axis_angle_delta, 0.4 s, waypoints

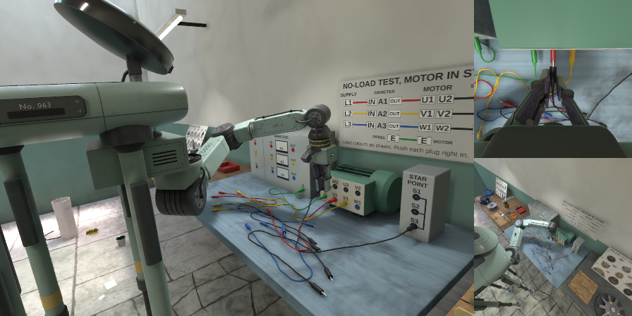R 702 -88 122, 12 0 -99, 0 -100 0, 11. Base. Camera 39 -646 437, 49 84 -23, 85 -51 -8

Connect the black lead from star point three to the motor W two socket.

position: 0.6 -0.1 -0.4; rotation: 0.00 0.01 1.00 0.5; gripper: 0.0
base: 0.0 0.0 0.0
